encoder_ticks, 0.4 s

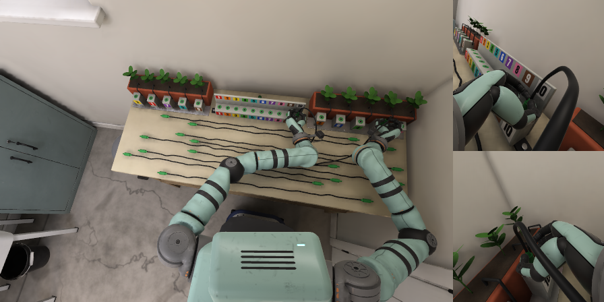R joints 37 58 -30 102 145 87 -51, 632 -405 97, 93 6 -36, 9 -99 7, 6, tips 15 26 90, 15 53 91, 6 37 63. L joints 79 -1 -73 58 130 113 -44, 637 -89 71, 91 -28 -31, -32 -94 -9, 0, tips 16 -30 89, 16 -44 91, 5 -38 53. Torso joints 215. Base. Camera 195 42 940, 25 15 -96, 17 -98 -10
2466,2713,1702,3213,3692,3041,1470,6,15,26,90,15,53,91,6,37,63,2942,2036,1221,2705,3530,3334,1550,0,16,-30,89,16,-44,91,5,-38,53,215,0,0,2048

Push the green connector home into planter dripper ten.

2475,2708,1701,3199,3697,3034,1468,6,14,26,91,15,53,92,6,37,63,2937,2025,1213,2668,3551,3301,1580,0,17,-44,82,19,-31,82,5,-38,53,213,0,0,2048
